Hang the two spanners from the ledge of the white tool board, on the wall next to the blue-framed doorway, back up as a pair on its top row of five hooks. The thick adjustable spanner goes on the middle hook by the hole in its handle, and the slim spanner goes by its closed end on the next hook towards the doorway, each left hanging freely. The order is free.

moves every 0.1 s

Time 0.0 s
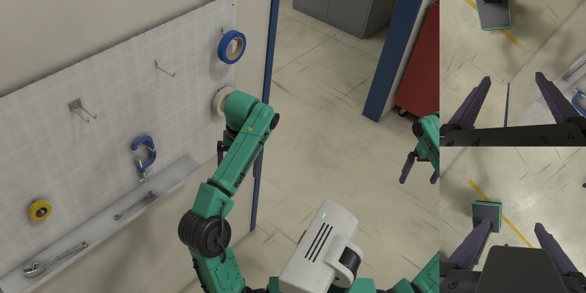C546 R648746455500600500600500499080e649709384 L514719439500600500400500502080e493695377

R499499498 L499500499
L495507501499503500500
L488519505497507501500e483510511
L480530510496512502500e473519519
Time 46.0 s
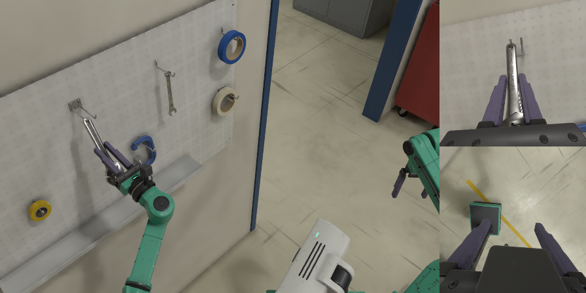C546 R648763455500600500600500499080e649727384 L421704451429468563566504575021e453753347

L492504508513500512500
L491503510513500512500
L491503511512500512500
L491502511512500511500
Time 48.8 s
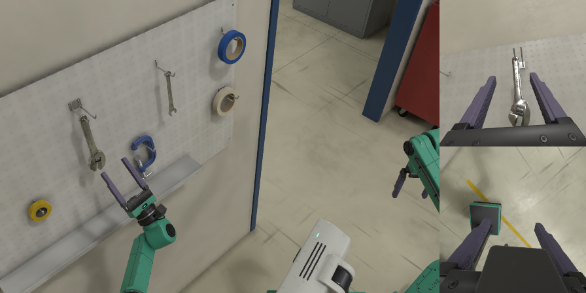C546 R648763455500600500600500499080e649727385 L429716444447428545565499576060e453755345

hold
hold
hold
L501499499
hold
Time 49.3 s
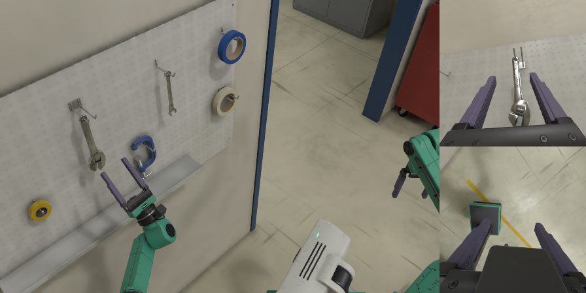C546 R648763455500600500600500499080e649727384 L429715444447428545565499576060e453755345

L501499499
hold
hold
hold
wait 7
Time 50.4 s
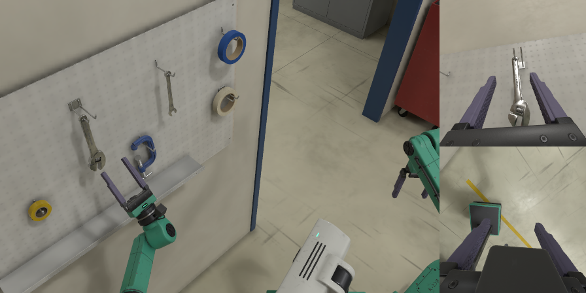C546 R648763455500600500600500499080e649727384 L429715444447428545565499576060e453755345

hold
hold
hold
hold
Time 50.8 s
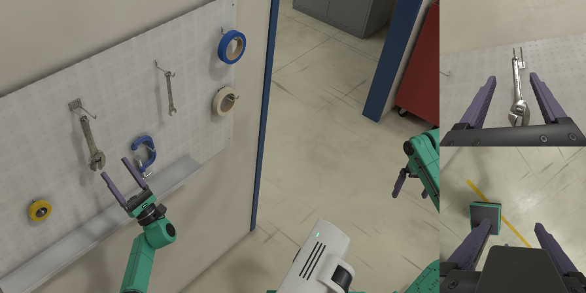C546 R648763455500600500600500499080e649727384 L429715444447428545565499576060e453755345

done
